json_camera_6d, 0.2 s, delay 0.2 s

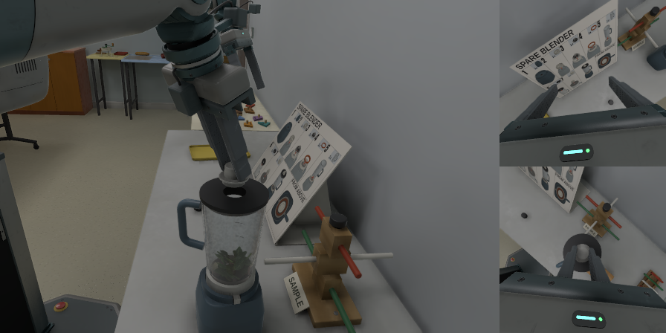R -24 -1 510, 23 74 63, 67 35 -66, 29. L 12 -229 957, 35 90 27, -30 38 -88, 128. Base. Camera 550, 6 -91 -42
{"right": {"position": [-0.024, -0.001, 0.510], "rotation": [0.706, -0.574, 0.415, 0.669, 0.347, -0.657], "gripper": 0.029}, "left": {"position": [0.012, -0.229, 0.957], "rotation": [0.888, -0.224, -0.403, -0.302, 0.377, -0.875], "gripper": 0.128}, "base": [0.000, 0.000, 0.000]}

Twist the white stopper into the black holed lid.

{"right": {"position": [-0.021, 0.011, 0.517], "rotation": [0.735, -0.439, 0.517, 0.669, 0.346, -0.658], "gripper": 0.021}, "left": {"position": [0.011, -0.229, 0.957], "rotation": [0.887, -0.224, -0.403, -0.302, 0.377, -0.876], "gripper": 0.128}, "base": [0.000, 0.000, 0.000]}
